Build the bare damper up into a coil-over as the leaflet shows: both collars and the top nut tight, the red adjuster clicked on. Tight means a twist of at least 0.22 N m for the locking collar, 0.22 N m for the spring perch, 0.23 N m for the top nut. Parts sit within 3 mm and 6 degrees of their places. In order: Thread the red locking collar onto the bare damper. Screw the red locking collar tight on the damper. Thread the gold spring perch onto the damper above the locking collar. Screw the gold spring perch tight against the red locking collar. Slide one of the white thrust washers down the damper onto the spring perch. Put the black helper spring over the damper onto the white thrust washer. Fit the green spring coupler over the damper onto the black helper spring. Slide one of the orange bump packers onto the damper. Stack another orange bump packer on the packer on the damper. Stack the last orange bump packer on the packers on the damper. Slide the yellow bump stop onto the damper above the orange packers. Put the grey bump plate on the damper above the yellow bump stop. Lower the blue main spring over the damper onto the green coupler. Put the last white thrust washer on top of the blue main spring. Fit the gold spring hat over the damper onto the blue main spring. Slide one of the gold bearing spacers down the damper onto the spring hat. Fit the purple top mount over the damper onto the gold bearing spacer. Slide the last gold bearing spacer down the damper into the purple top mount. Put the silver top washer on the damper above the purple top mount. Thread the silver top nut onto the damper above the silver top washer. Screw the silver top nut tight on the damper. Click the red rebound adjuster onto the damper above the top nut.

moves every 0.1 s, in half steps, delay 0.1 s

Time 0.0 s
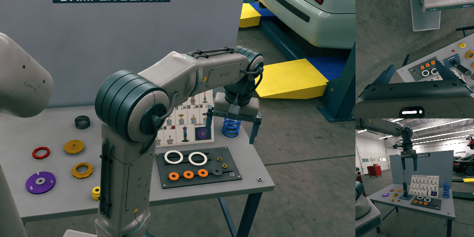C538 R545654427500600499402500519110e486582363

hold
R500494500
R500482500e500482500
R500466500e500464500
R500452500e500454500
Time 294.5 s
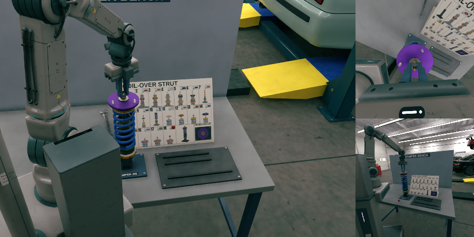C538 R462672500500600499582501557016e431565433

R500500500500548500500
R500500500500534500500
R500500500500528498500
R500500500500524498500
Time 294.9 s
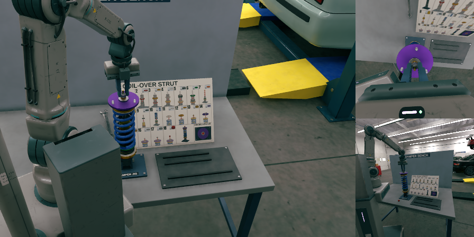C538 R462672500500600499594501535016e431565433

R500500500500522500500
R502500500500518500500
R502500500500512500500
R500500500500510500500
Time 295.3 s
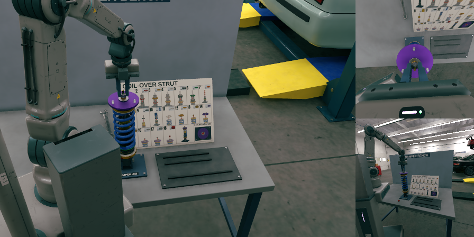C538 R462672500500600499598500521016e431565433

R500500500500510500500
R500500500500510500500
R500500500500508500500
R500500500500508500500
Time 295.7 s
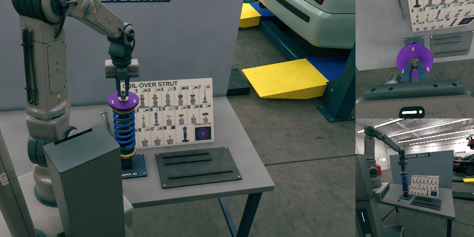C538 R462672500500600499599500516016e431565433

R500500500500510500500
R500500500500510500500
R500500500500510500500
R500500500500510500500
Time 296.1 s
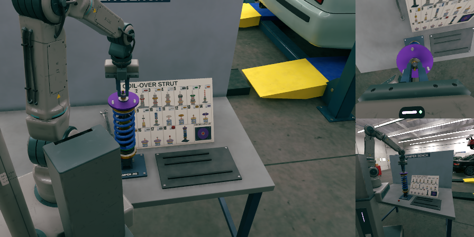C538 R462672500500600499599500510016e431565433

R500500500500510500500
R500500500500510500500
R500500500500510500500
R500500500500498500500
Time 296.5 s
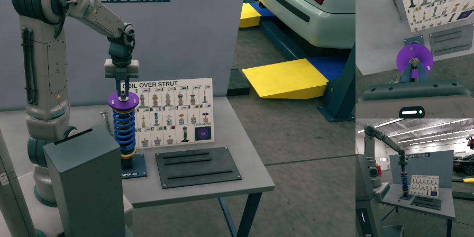C538 R462672500500600499600500506016e431565433

hold
hold
hold
hold
R500500500500498500515
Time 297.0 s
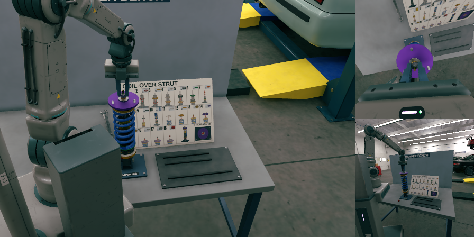C538 R462672500500600499600500507016e431565433

R500496500
R500472500
R503450497500496500500
R522446482504484501500
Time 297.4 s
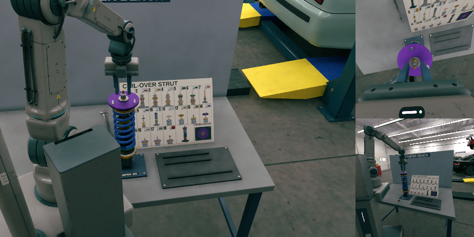C538 R462668500500600499600500507031e430564432

R545460464509470502500
R566492451511460503500
R575526445513454503505
R574554449515460505500
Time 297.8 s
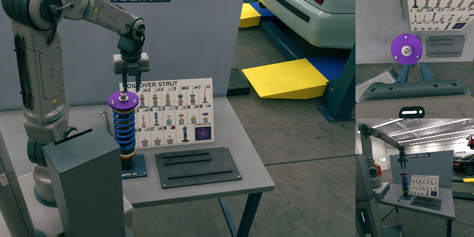C538 R474664490497600506594501534036e431564423

R569568455516466506500
R563578462516476508500
R557586470516484508500
R548592476516490508500
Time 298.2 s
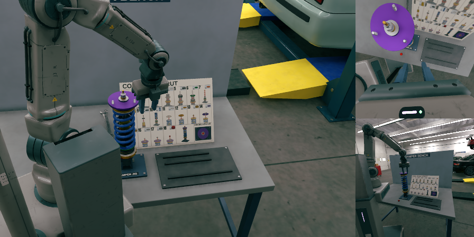C538 R487680482489598517586501550036e438565434

R538596480516494508500
R526602481517492510500e590538565
R512604481519488512500
R495604481519480512500
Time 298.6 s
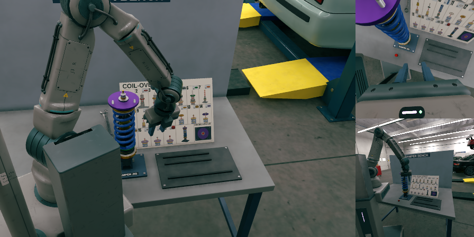C538 R493701478479594528583502556036e456573448

R475600481520472514500
R457594482518464514500
R444588481518460516500
R432582481516456517500
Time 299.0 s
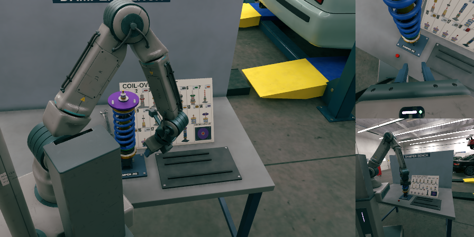C538 R485721474462586533567501574036e477587455

R425578481514452517500
R422574482511452518500
R422574482509452520500e560588535
R426576485507456519500
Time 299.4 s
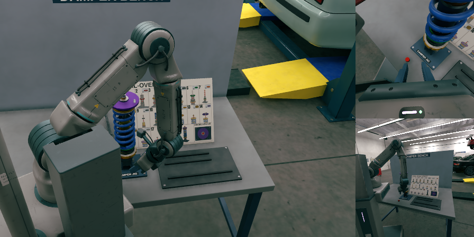C538 R468737470441577524539501592036e492605462

R435578487506462517500
R451570491503474512500
R470556497501488504500
R487530499500496500500
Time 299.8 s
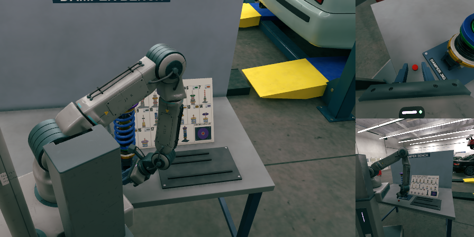C538 R458752468430570513520501598036e499622468

hold
R500500500
hold
R500504500
R492518502
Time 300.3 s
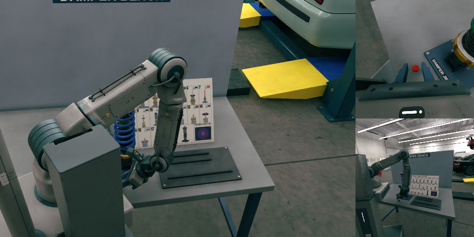C538 R457753468430570513519501598036e499623469

R486534503
R488540503
R494536501
R498522500
